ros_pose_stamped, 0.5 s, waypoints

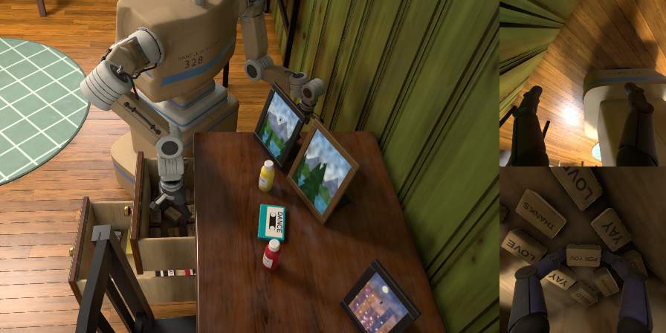R 399 -431 543, 0 0 -100, -100 -6 0, 55, tips 0 -34 146, 0 37 147. L 393 245 410, -13 0 -99, 0 -100 0, 126, tips 0 75 146, 0 -74 147. Camera 1013 -960 1709, -37 54 -76, 77 64 8
right_pose: {position: {x: 0.3986, y: -0.4308, z: 0.5433}, orientation: {x: 0.728, y: -0.685, z: 0.001, w: 0.001}}
right_gripper: {position: 0.0547}
right_thumb: {thumb_x: 0.0000, thumb_y: -0.0344, thumb_z: 0.1459}
right_index: {index_x: 0.0000, index_y: 0.0369, index_z: 0.1466}
left_pose: {position: {x: 0.3935, y: 0.2452, z: 0.4100}, orientation: {x: -0.998, y: 0.000, z: 0.065, w: 0.001}}
left_gripper: {position: 0.1261}
left_thumb: {thumb_x: 0.0000, thumb_y: 0.0746, thumb_z: 0.1460}
left_index: {index_x: 0.0000, index_y: -0.0741, index_z: 0.1465}

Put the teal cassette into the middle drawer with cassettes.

right_pose: {position: {x: 0.4050, y: -0.4385, z: 0.6033}, orientation: {x: 0.694, y: -0.719, z: -0.017, w: -0.017}}
right_gripper: {position: 0.0701}
right_thumb: {thumb_x: 0.0000, thumb_y: -0.0477, thumb_z: 0.1459}
right_index: {index_x: 0.0000, index_y: 0.0472, index_z: 0.1464}
left_pose: {position: {x: 0.3944, y: 0.2449, z: 0.4097}, orientation: {x: -0.998, y: 0.000, z: 0.065, w: 0.001}}
